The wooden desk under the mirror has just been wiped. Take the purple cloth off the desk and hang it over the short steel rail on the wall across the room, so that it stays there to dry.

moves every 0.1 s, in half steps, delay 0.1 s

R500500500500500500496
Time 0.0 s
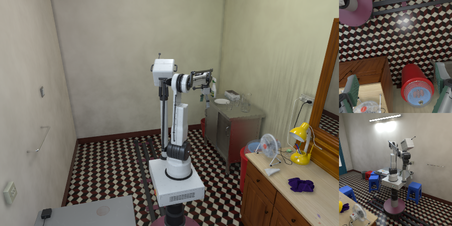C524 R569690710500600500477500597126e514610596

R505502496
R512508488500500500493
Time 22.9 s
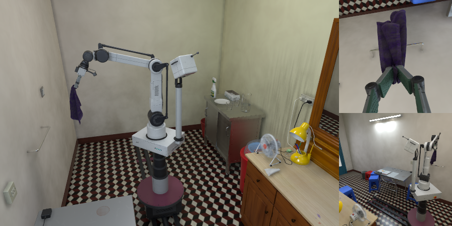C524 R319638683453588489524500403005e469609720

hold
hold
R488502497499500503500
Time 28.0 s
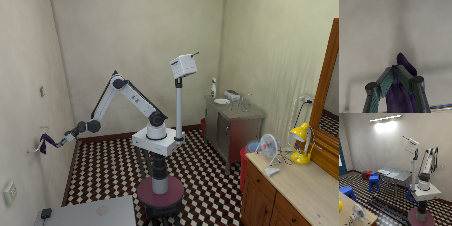C524 R264763672421558482522500402005e390641701

R460530490
R478514495
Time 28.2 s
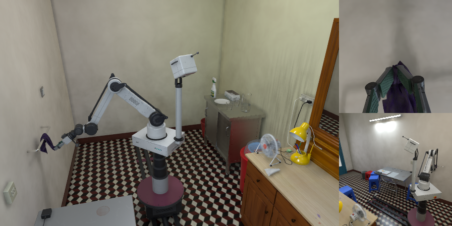C524 R259767671421558482522500402005e387645701

R490506498
hold
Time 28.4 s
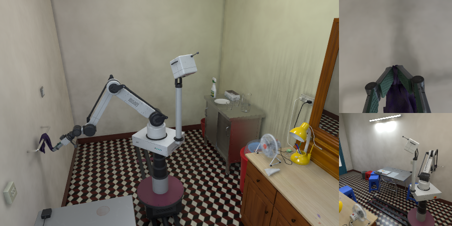C524 R257768670421559482522500402005e386646700

hold
hold
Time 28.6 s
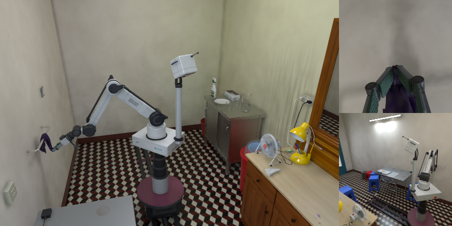C524 R257768670421558482522500402005e386646700

hold
hold
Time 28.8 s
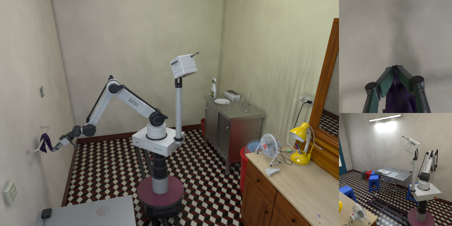C524 R257768670421558482522500402005e386646700

hold
hold
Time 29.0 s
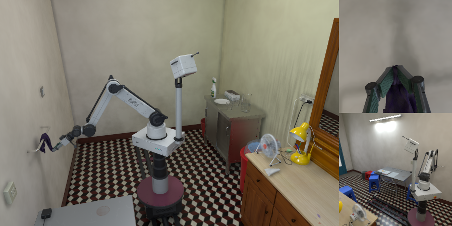C524 R257768670421558482522500402005e386646700

hold
hold
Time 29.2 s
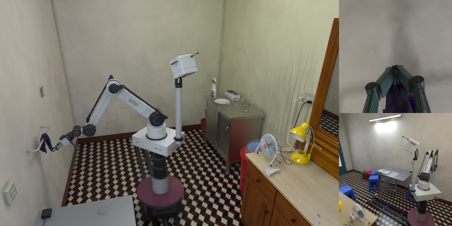C524 R257768670421558482522500402005e386646700

hold
hold
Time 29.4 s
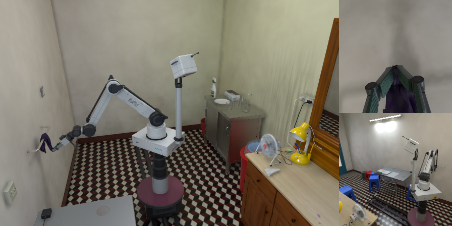C524 R257768670421558482522500402005e386646700

hold
hold
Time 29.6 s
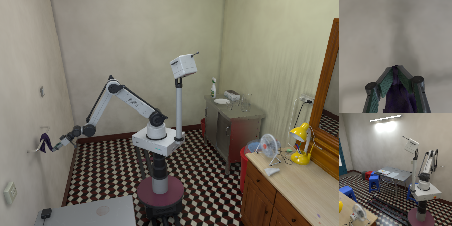C524 R257768670421558482522500402005e386646700

hold
R500500500500500500540
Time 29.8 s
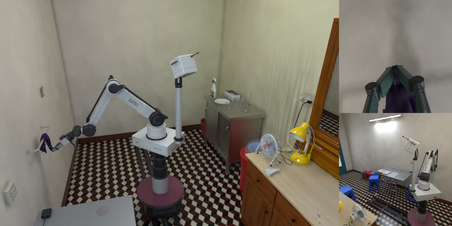C524 R257768670421558482522500402005e386646700

R500500500500500500540
R500500500500500500540
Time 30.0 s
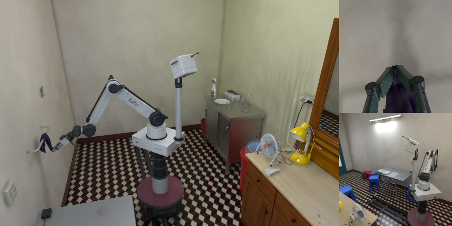C524 R257768670421558482522500402014e386646700

hold
hold
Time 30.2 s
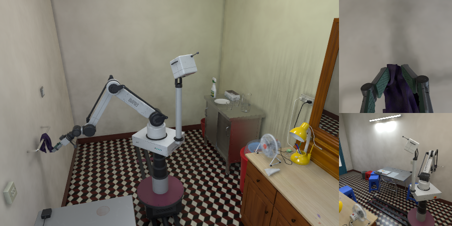C524 R257768670421558482522500402039e386646700

hold
R504498500500500500520
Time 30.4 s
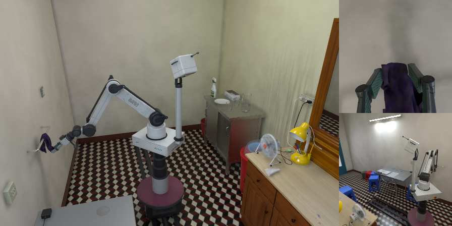C524 R257768670421558482522500402050e386646700

R512494503
R529488506500500500532
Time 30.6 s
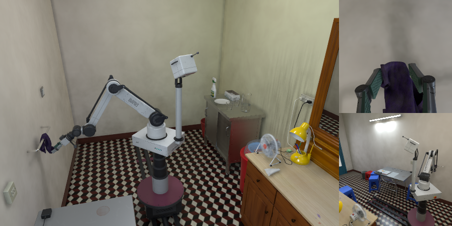C524 R257768670421558482522500402062e386645700

R550480512
R572472517500500500527
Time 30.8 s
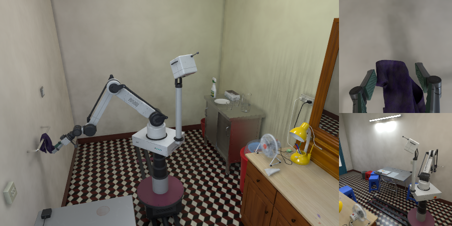C524 R261767671421558482522500402088e389643701

R592464521
R606460524500500500532
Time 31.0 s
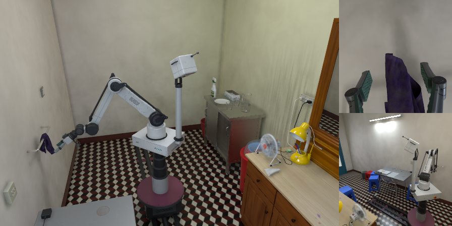C524 R266765672421558482522500402100e393639702

R611458526
R609460526
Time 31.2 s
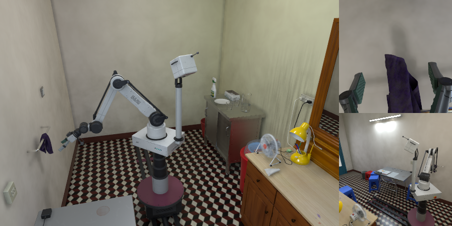C524 R275761675421558482522500402123e399633703

R600462524
R584468520
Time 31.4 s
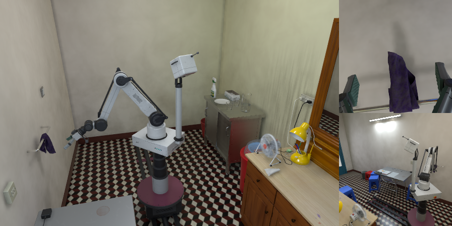C524 R287757677421558482522500402126e406628705

R561476513
R539486508
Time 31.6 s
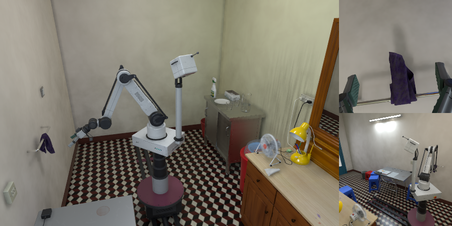C524 R292755678421558482522500402126e411625706

R520494504
hold
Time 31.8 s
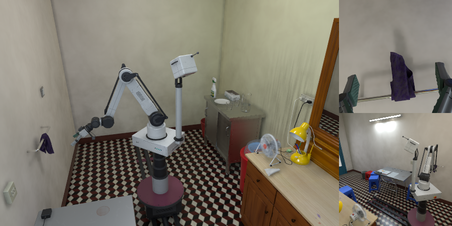C524 R296753679421558482522500402126e413624706

hold
R500500500
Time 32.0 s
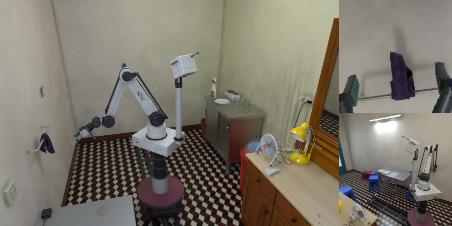C524 R296753679421558482522500402126e413624707

hold
hold
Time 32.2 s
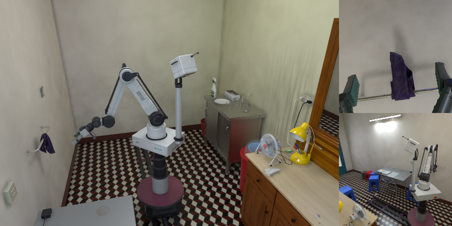C524 R296753679421558482522500402126e413624707

hold
hold
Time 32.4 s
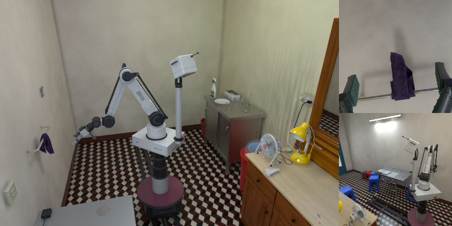C524 R296753679421558482522500402126e413624707

hold
hold
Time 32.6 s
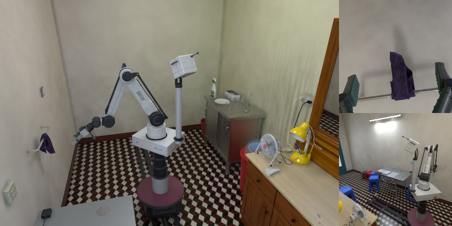C524 R296753679421558482522500402126e413624707

hold
hold
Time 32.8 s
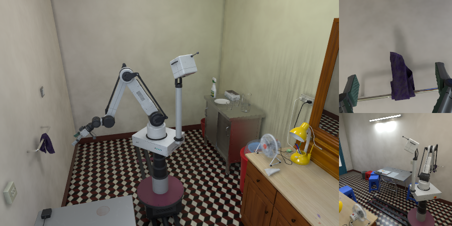C524 R296753679421558482522500402126e413624707

hold
hold
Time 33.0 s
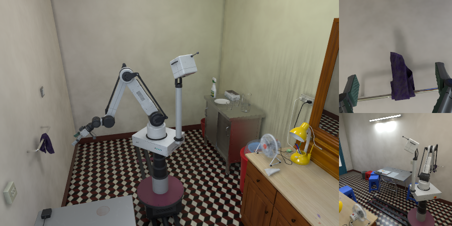C524 R296753679421558482522500402126e413624707

hold
hold
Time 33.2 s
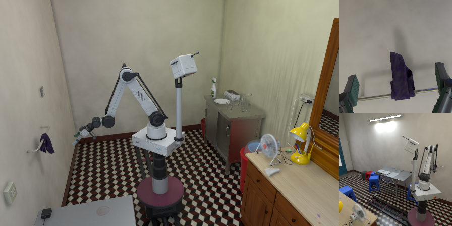C524 R296753679421558482522500402126e413624707

hold
hold
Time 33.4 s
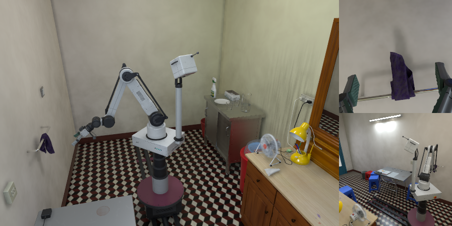C524 R296753679421558482522500402126e413624707

hold
hold
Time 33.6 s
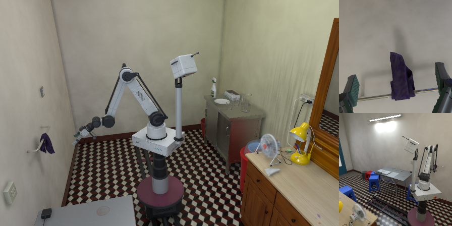C524 R296753679421558482522500402126e413624707

done
